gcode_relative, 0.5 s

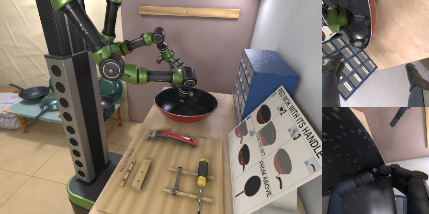R 498 184 948, -10 91 -41, 21 42 88, 10, tips 0 -14 129, 12 13 131, -12 13 131. L 425 257 1037, 71 -20 -67, -40 68 -62, 126, tips 0 75 145, 12 -74 147, -12 -74 147. Base. Camera 720 -863 1439, -30 82 -49, 94 35 2

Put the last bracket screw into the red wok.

T1 G91 G1 X14.7 Y-80.4 Z43.2 A0.0 B0.0 C0.0 S16.2
